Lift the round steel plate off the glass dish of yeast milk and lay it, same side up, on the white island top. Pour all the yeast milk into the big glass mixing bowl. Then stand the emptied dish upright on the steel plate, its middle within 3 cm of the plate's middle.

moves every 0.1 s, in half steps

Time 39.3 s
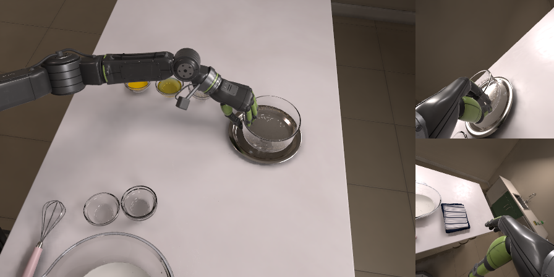C554 R373609269499600500560500420096t515488623i521606624m504606625r487607622l472604602e294583253 L536696407534594493411534531000t518461624i521447626m504451625r488450621l472444609e424666418

hold
hold
hold
L498498499500500500500t497478490i498515493m500507496r500501500l500501500
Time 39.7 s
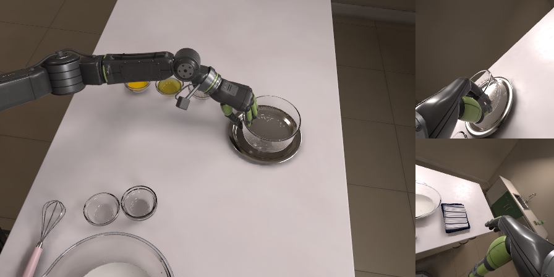C554 R373609269499600500560500420096t515488623i521606624m504606625r487607622l472604602e294583253 L536696407534594493411534531000t518461624i521447626m504451625r488450621l472444609e424666418

L499500498t499498500i500501500m500501500r500501500l500501500
L499500498t500502500i501498500m500498500r500498500l500498500
L500498500t500504500i501496500m501496500r500495500
L500488500t499508499i501490500m501490500r500489500l500494500
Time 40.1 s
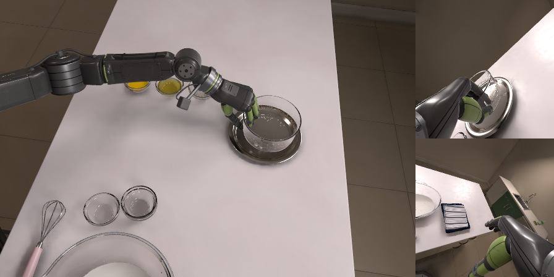C554 R373609269499600500560500420096t515488623i521606624m504606625r487607622l472604602e294583253 L537696407534594493411534531002t519464624i521444626m504449625r487448621l472443609e424665417

L499474498t497522499i500482499m501481500r500479501l500485500
L498454499t497527500i500479499m500471500r500476501l499479501
L496438499t498517500i500482499m499478500l499485501
L494426500i500490500r500488499l500487499
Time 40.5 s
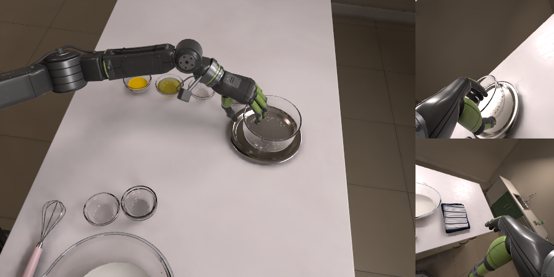C554 R373609269499600500560500420096t515488623i521606624m504606625r487607622l472604602e294583253 L537687406534594493411534531052t516488624i521422625m504422625r487423622l472423610e425663417

L490424503
L477424507m500499500r500497500
L462424512
L452432515
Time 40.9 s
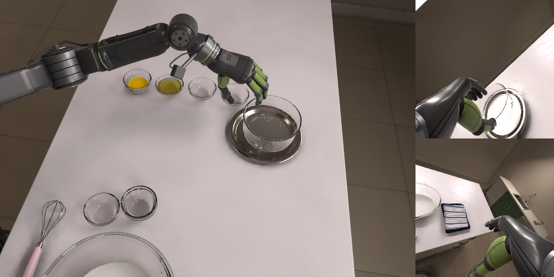C554 R373609269499600500560501420096t515488623i521606624m504606625r487607622l472604602e294583253 L532671408534594493411534531056t516489624i521418625m504418625r487418622l472416609e425661418

L452442515
L462458512
L473472508
L487486504
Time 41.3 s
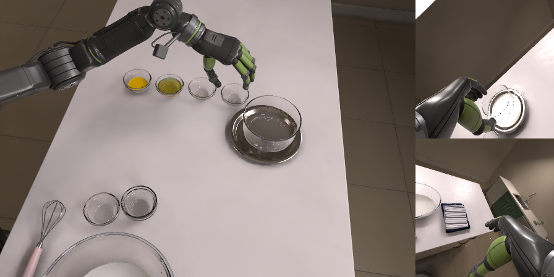C554 R373609269499600500560500420096t515488623i521606624m504606625r487607622l472604602e294583253 L524661410534594493411534531056t516489624i521418625m504418625r487418622l472416609e423663420

L494494500
L497496497500498500500
hold
hold
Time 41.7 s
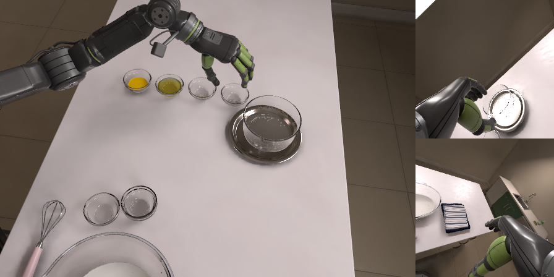C554 R373609269499600500560500420096t515488623i521606624m504606625r487607622l472604602e294583253 L524661410534594493411534531056t516489624i521418625m504418625r487418622l472416609e423664420

hold
hold
L499498498
hold
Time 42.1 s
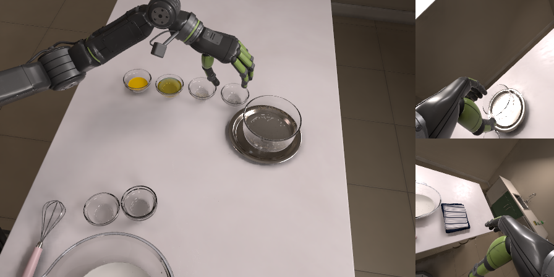C554 R373609269499600500560500420096t515488623i521606624m504606625r487607622l472604602e294583253 L524661410534594493411534531056t516489624i521418625m504418625r487418622l472416609e423663420

hold
L498498499
hold
hold
